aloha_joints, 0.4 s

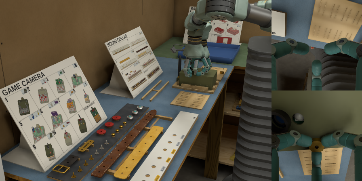R joints 88 12 -100 104 -124 96 101, 428 9 86, 0 0 -100, -79 61 0, 18, tips 0 -17 131, 15 8 131, -15 8 131. L joints 117 44 -127 121 -104 77 -3, 420 226 152, -1 -1 -100, 64 -77 0, 29, tips 0 23 133, 20 -11 133, -19 -11 133. Torso joints 418. Base. Camera 173 1632 663, 32 -87 -38, -94 -34 0
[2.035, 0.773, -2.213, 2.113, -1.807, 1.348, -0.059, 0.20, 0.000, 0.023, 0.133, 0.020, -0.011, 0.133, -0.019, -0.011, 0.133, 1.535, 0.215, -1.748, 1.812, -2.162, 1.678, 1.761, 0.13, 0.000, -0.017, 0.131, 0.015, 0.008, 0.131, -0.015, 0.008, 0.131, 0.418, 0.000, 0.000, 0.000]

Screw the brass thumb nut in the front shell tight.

[2.035, 0.771, -2.213, 2.112, -1.807, 1.349, -0.060, 0.21, 0.000, 0.023, 0.133, 0.019, -0.012, 0.132, -0.019, -0.011, 0.133, 1.448, 0.227, -1.640, 1.809, -2.284, 1.820, 2.473, 0.03, 0.000, -0.011, 0.128, 0.005, 0.003, 0.125, -0.006, 0.002, 0.126, 0.418, 0.000, 0.000, 0.000]
